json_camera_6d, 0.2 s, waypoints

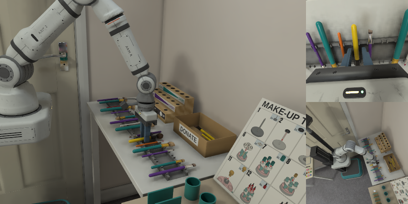R -33 140 1043, -4 94 35, -42 -33 84, 26. Camera 522, 4 -94 -35
{"arm": {"position": [-0.033, 0.140, 1.043], "rotation": [-0.906, 0.112, -0.407, -0.421, -0.331, 0.845], "gripper": 0.026}}

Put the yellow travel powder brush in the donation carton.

{"arm": {"position": [-0.032, 0.140, 1.044], "rotation": [-0.906, 0.112, -0.407, -0.420, -0.331, 0.845], "gripper": 0.001}}
